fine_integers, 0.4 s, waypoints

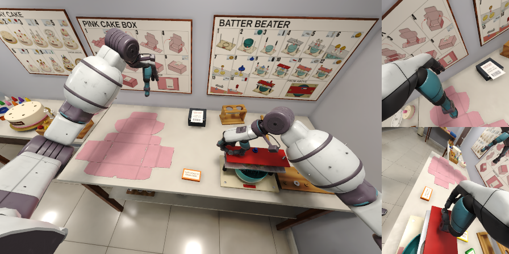R 504 -123 180, 0 0 -100, 25 97 0, 9, tips 24 36 134, 27 75 136, 8 55 81. L 743 286 348, 0 0 -100, -100 0 0, 119, tips 21 13 152, 30 -130 154, 6 -130 154. Base. Camera 107 9 748, 68 8 -73, 12 -99 0
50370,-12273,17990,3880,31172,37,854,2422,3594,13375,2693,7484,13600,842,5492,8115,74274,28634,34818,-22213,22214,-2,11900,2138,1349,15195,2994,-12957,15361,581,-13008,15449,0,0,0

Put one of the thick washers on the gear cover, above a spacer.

50365,-12290,16837,3878,31143,-96,0,2421,3894,13275,2748,7158,13416,840,5436,8157,74278,28665,34792,-22215,22215,0,11900,2134,1347,15195,2996,-12955,15362,581,-13005,15450,0,7,1
